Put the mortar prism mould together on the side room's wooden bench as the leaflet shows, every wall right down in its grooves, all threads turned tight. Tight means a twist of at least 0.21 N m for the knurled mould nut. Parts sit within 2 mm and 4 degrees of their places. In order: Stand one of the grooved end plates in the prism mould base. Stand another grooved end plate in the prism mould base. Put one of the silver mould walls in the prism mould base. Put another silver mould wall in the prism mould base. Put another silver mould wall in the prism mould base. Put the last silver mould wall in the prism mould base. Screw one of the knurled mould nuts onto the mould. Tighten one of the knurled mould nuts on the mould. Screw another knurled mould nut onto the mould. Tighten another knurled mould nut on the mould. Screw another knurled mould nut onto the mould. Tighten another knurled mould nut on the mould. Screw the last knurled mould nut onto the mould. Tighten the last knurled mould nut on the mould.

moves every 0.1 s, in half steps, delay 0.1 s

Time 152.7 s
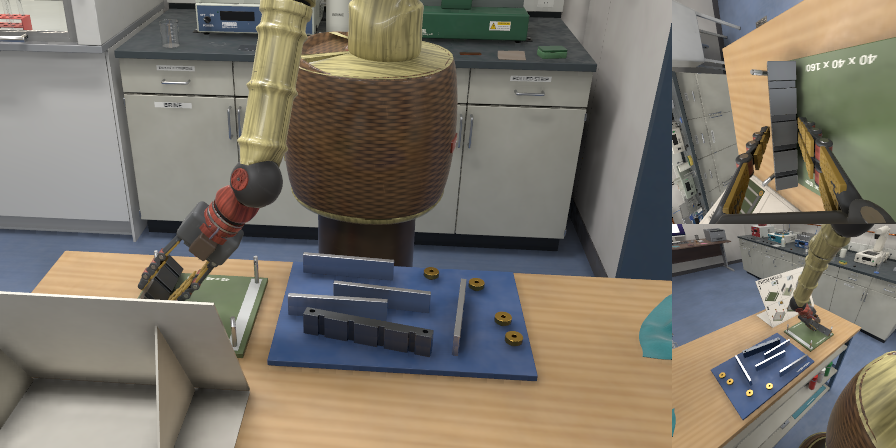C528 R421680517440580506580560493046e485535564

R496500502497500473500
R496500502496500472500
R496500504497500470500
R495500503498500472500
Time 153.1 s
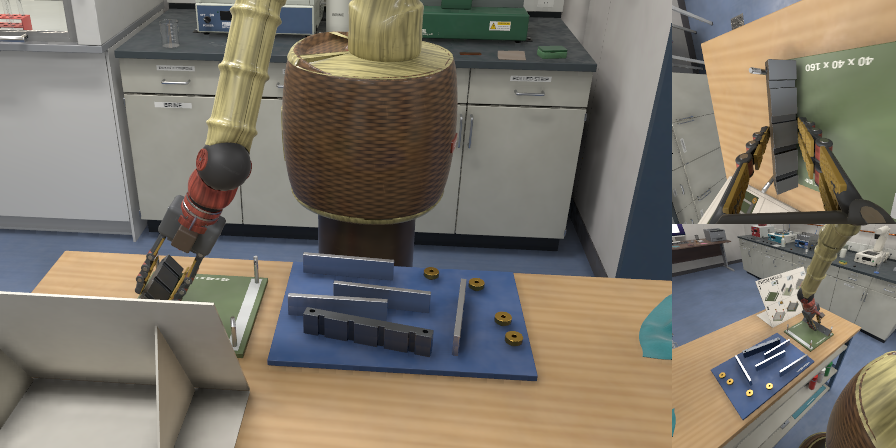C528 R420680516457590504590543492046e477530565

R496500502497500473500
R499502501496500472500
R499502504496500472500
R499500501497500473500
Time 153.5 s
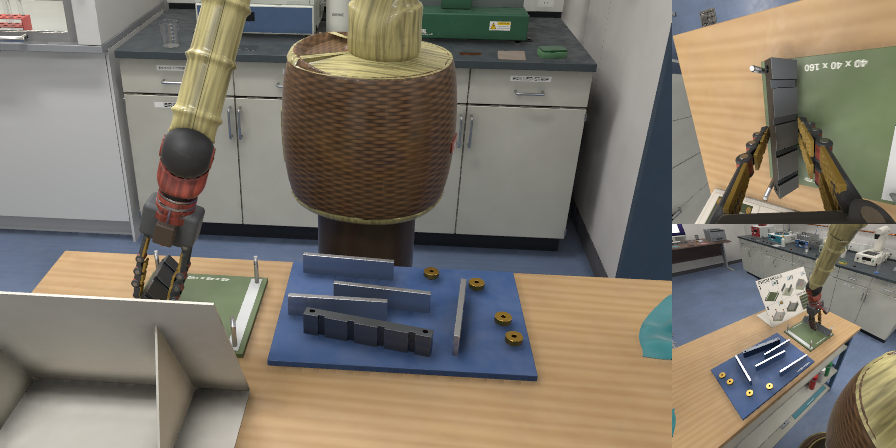C528 R419681517478598503597522491046e468528566

R500500503497500473500
R501500501496500472500
R501502501497500473500
R504498501499500483500
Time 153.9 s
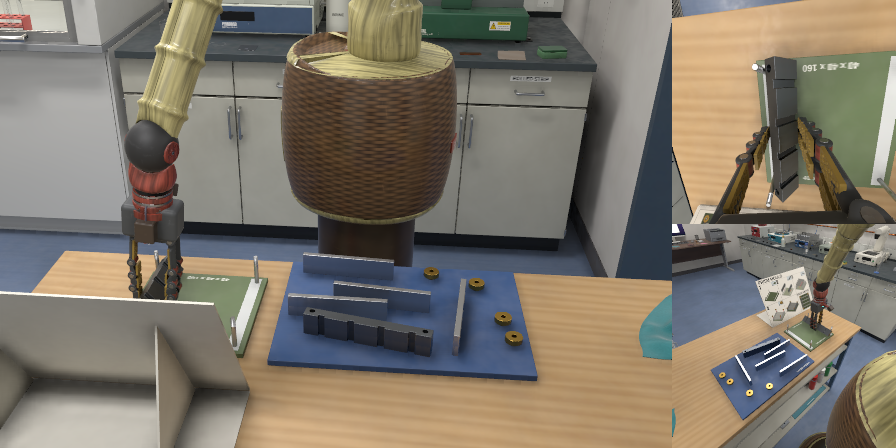C528 R418682517497600501599503490046e460530568

R508494500498500493500
R513488501
R514488502
R513488501
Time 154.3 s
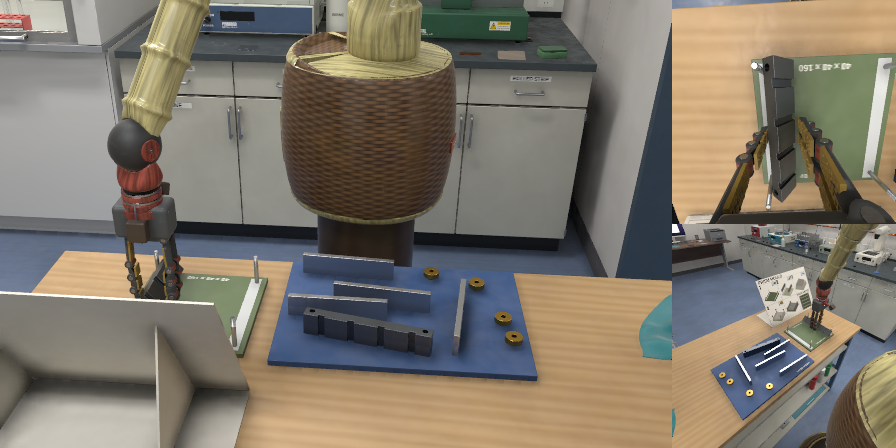C528 R420681516501600500600499490046e460529568

R513490501
R510490501
R510492501
R508494500
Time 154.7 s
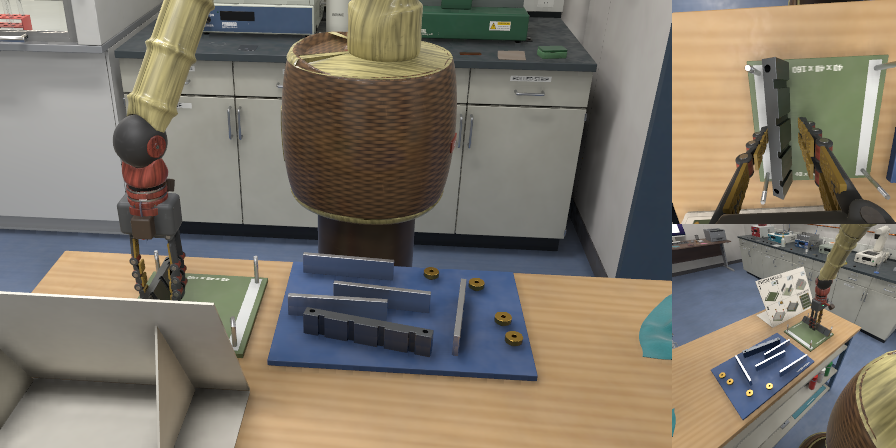C528 R422680516501600500600500490046e461528568

R508496500
hold
hold
R503496503500500500460
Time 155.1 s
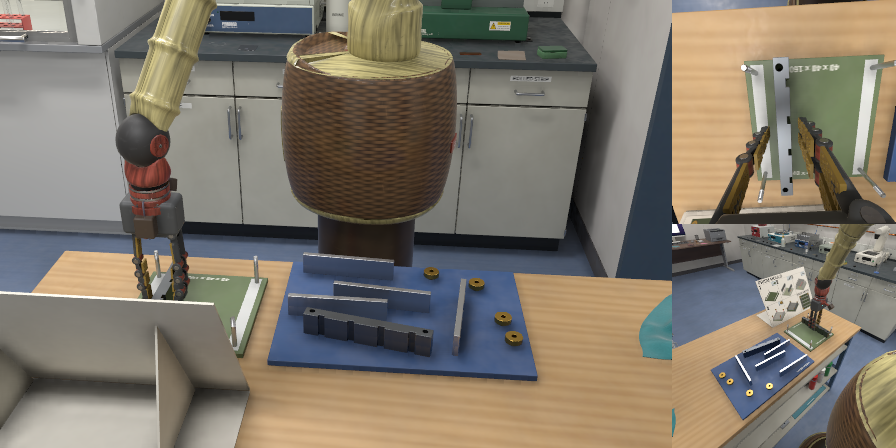C528 R422680516501600500600499490046e462528568

R503496503500500500460
R503496503500500500460
hold
R501496501500500500460
R501496501500500500464
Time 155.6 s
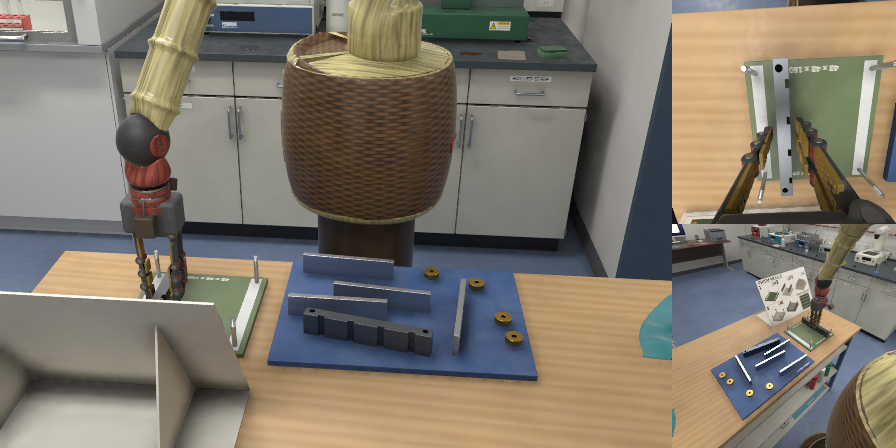C528 R422680516501600500600499490027e462528568

hold
hold
hold
hold
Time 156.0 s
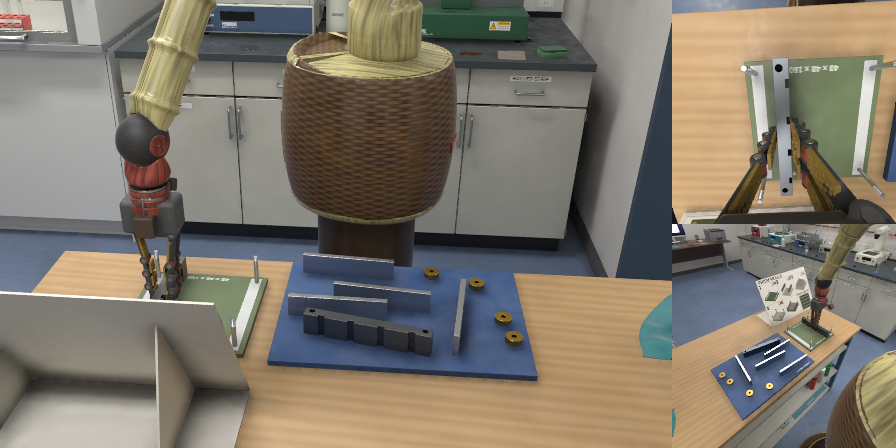C528 R422680516501600500600499490020e462528568

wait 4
R503496500
hold
hold
R503486500
R503474500
R501452499
R499430499
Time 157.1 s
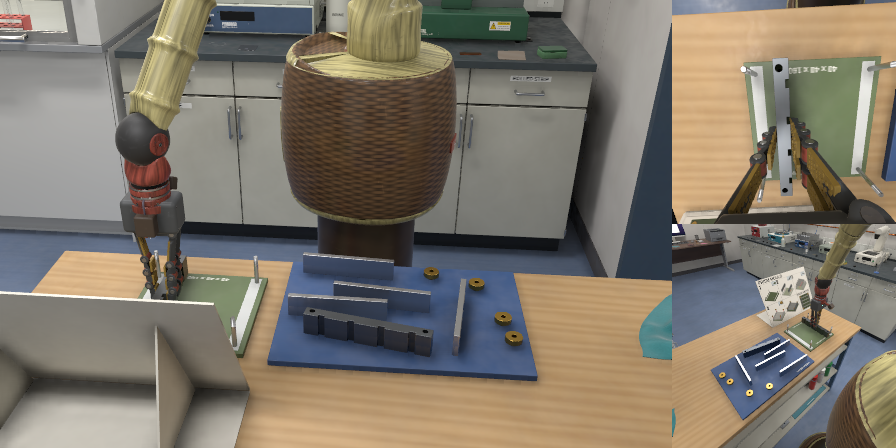C528 R423677516501600501600499490020e462525569

R494420500
R489430503
R483448501
R483464501
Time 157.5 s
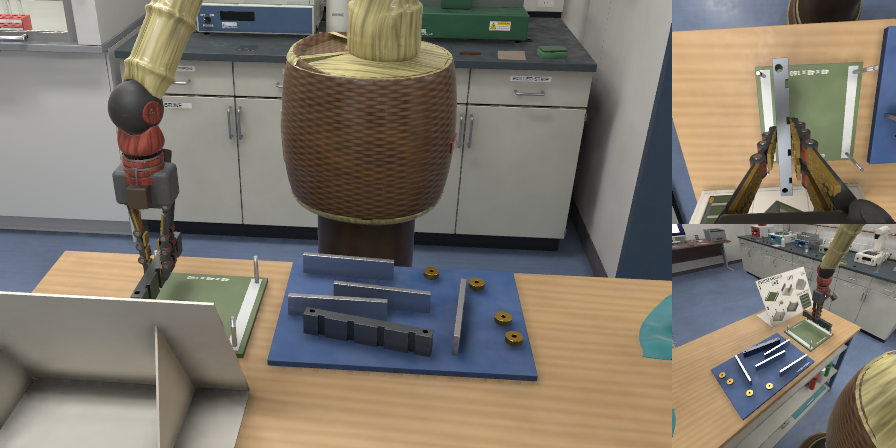C528 R420665516501600500600499490020e463517572

R487476499
R492480500
hold
hold
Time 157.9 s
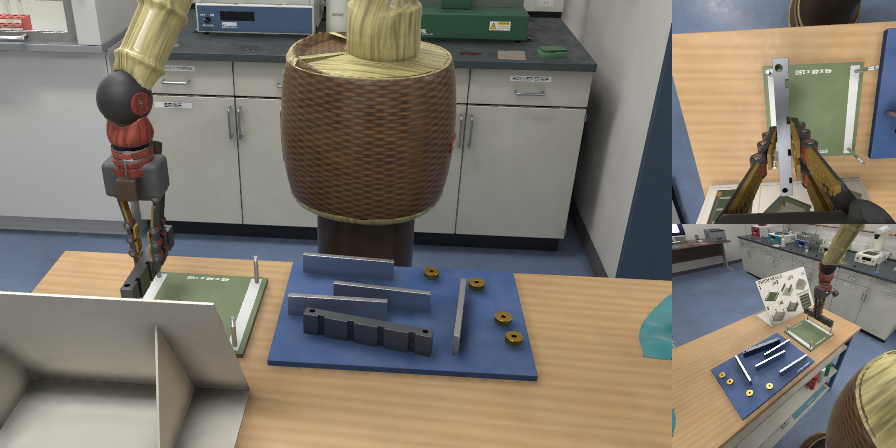C528 R418663516501600500600499490020e463516573

hold
hold
hold
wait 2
R493490505
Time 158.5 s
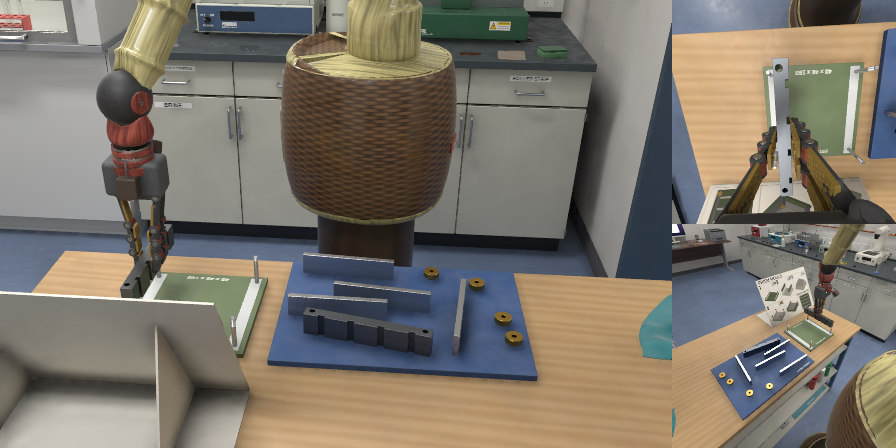C528 R418663516501600500600499490020e463516573

R485490505
R479492505
R483492504
R489492503
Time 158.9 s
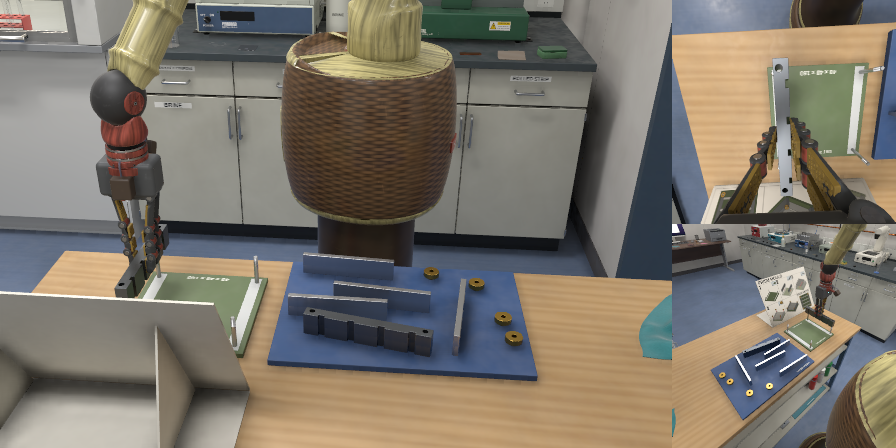C528 R414664517501600501600499490020e461518573

R496494502500500503500
R499496501
R501498501
R501498501500500500500
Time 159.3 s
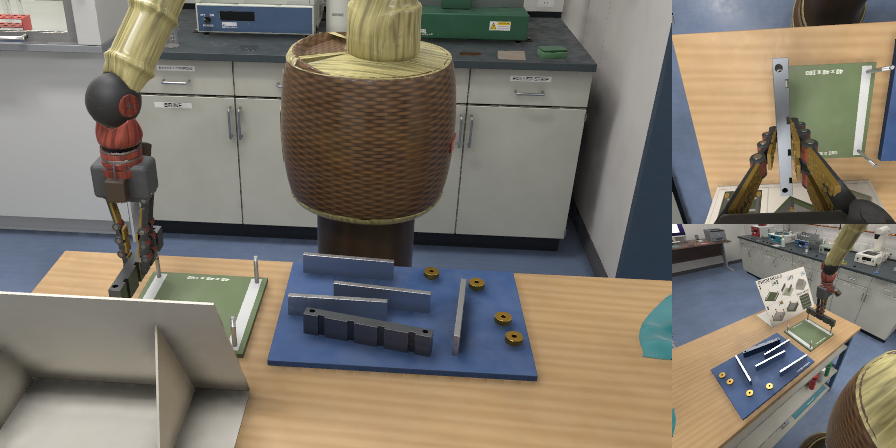C528 R413665517500600501600500490020e460519573

R503498503
R503498503
R504496501
R504494501
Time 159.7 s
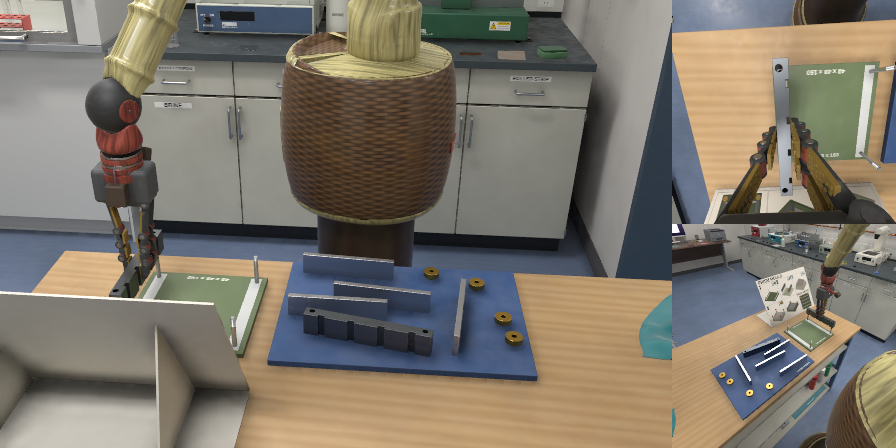C528 R413667517500600501600500490020e460521572

hold
hold
R501488501
R501490501
R501500501
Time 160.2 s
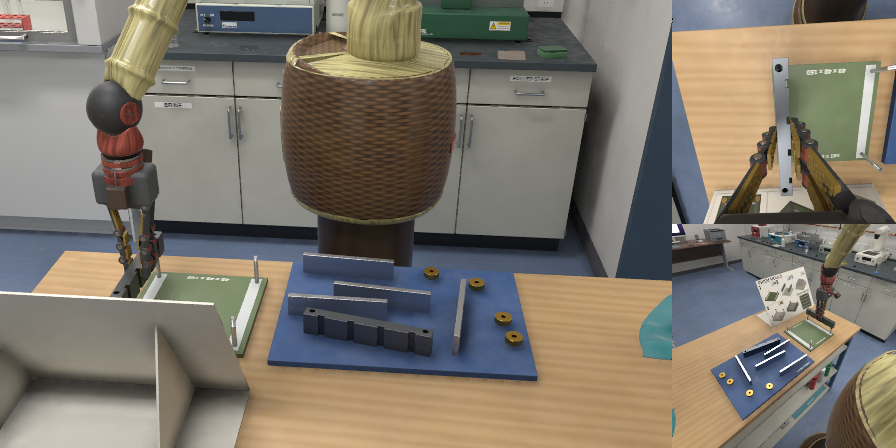C528 R413667517500600501600500490020e460521572

R503512503
R503522503
R501526501
R500524500
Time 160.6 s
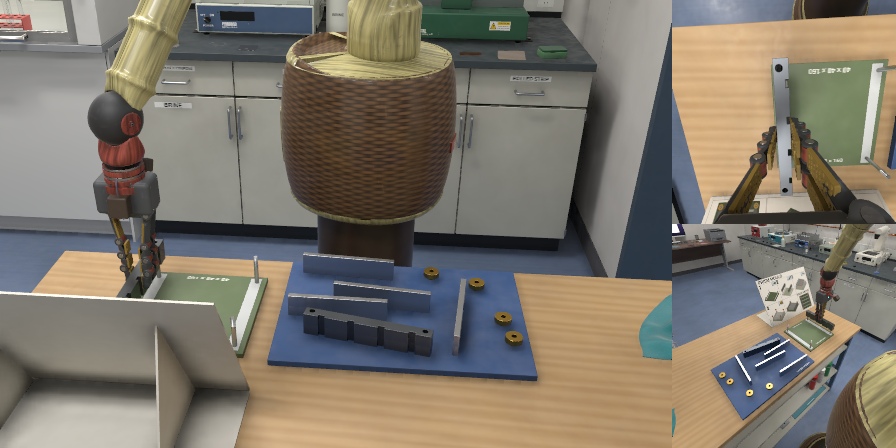C528 R413674517501600501600500490020e458526571

R501520501
R501512501
R501506501
R501502501
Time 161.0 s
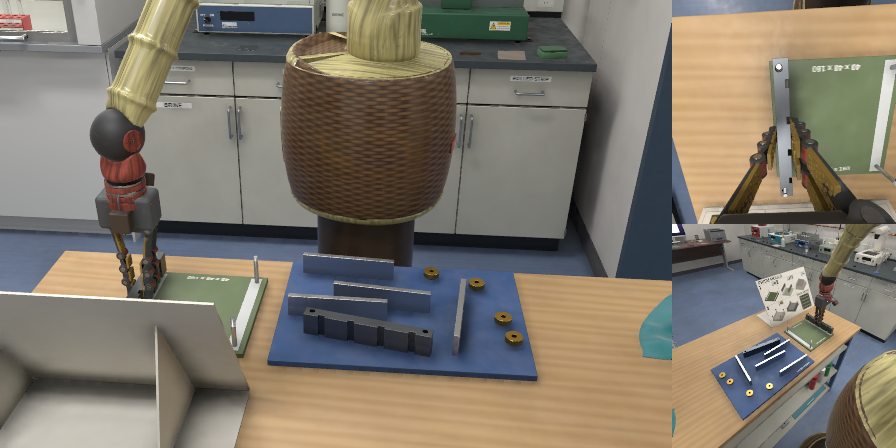C528 R413679517501600501600500490020e457530570

R501506501500500500514
hold
hold
hold
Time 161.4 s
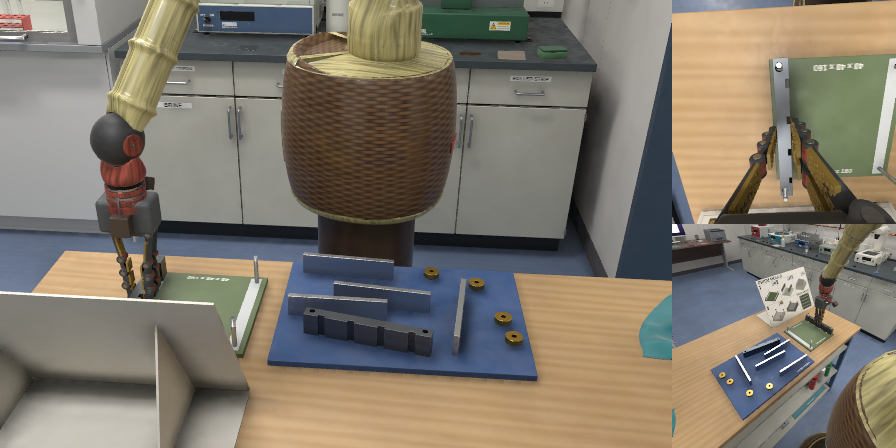C528 R412679517500600501600500490025e457531570

hold
R504500504
hold
hold
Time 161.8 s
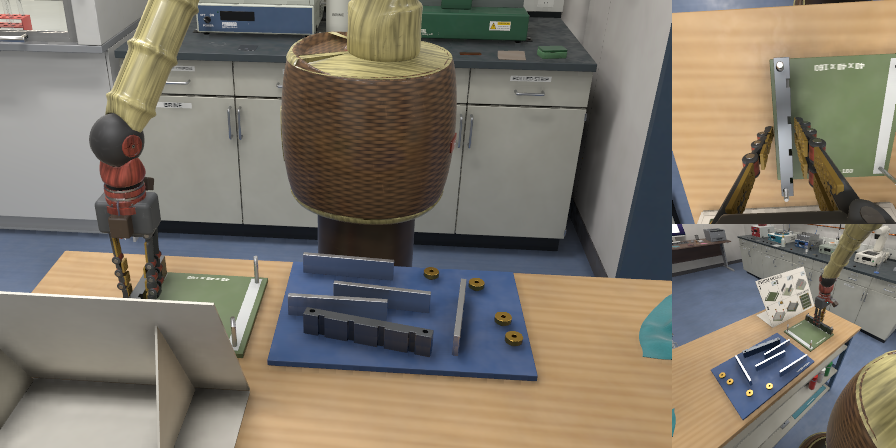C528 R412680517501600501600499490034e457531570

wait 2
R503482503500500500504
R504464501
R515438498500494500500
R535426494500488500500
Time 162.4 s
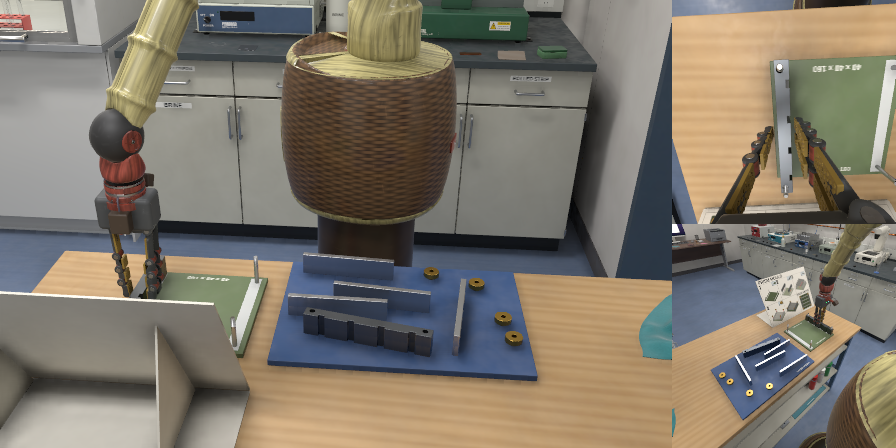C528 R413674517501600501600499492034e459526571

R567440482500476500500
R598470475500466500500
R612492471500462500500
R613496469500460500500
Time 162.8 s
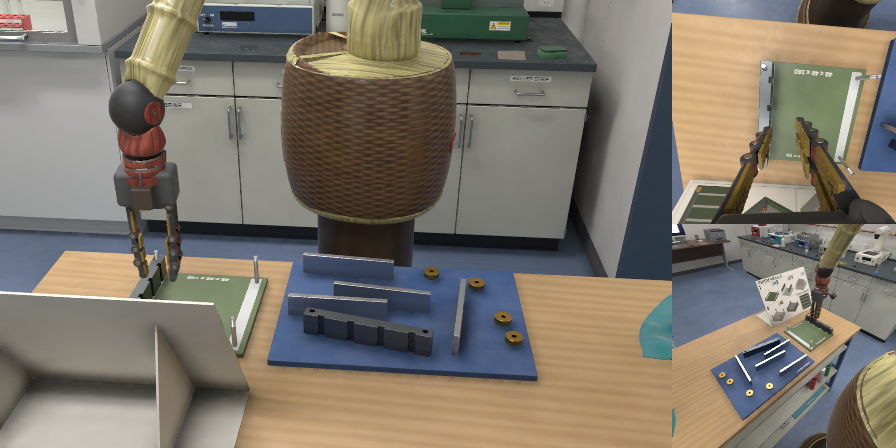C528 R431666512500600501599500513038e469517569

R612496471501460499500
R613496472501460499500
R612496471499462499500
R613496472499462499500
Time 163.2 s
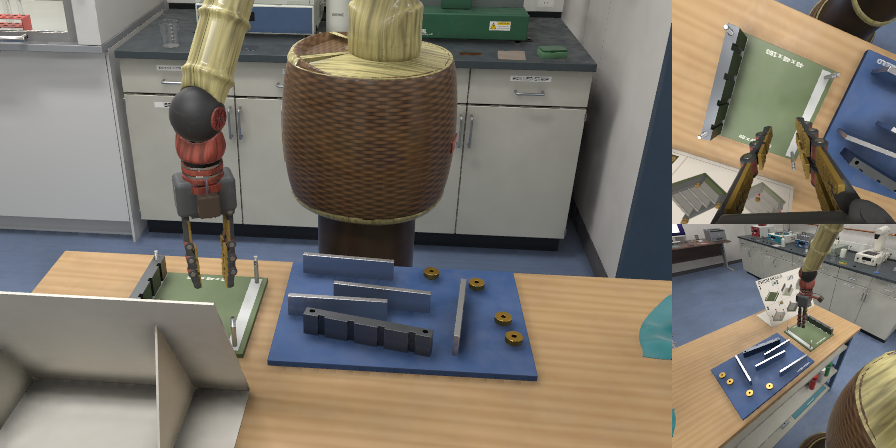C528 R451666507500600501593500538038e483513564

R613498472501460499500
R612496471500460500500
R612496471499462499500
R610496472500462497500
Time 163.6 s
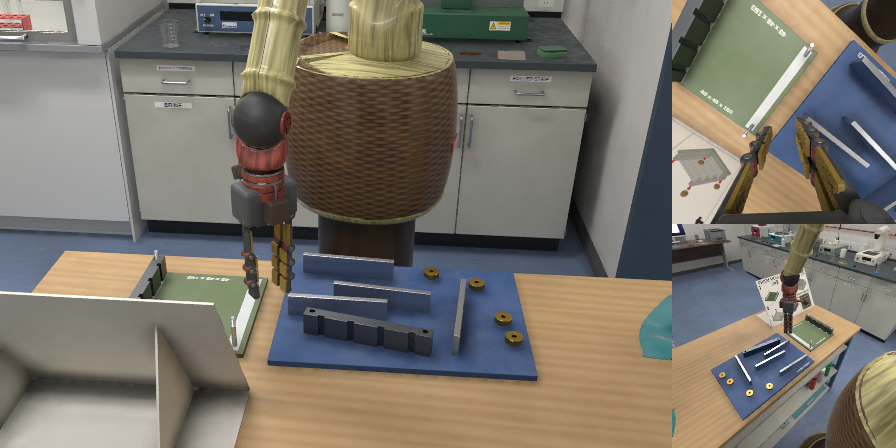C528 R478666500499600501576500565038e497512560

R605498473500460497500
R599500473499460499500
R589500478499462499500
R575502482500462497500
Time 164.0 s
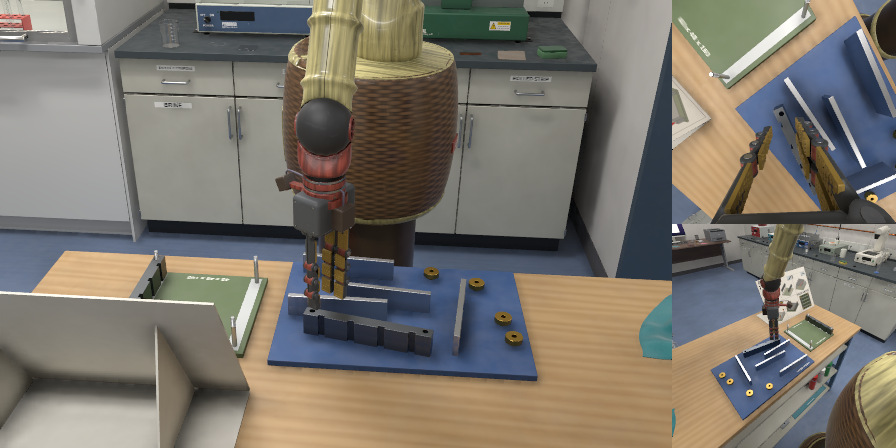C528 R499666494499600501554500584038e509513556

R557504487500460497500
R542506492499462499500
R527504494499474499500
R513504498499486499500
